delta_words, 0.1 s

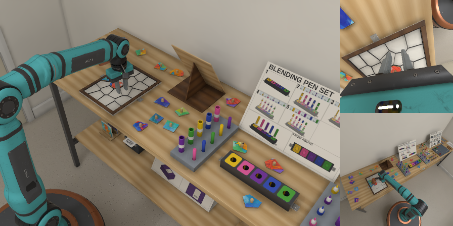R -218 1021 1212, 0 100 0, -79 0 -61, 27. Base. Camera 1092, 0 69 72, 100 1 0

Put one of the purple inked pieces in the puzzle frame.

R right 31 near 55 tipaway 0 B500500500
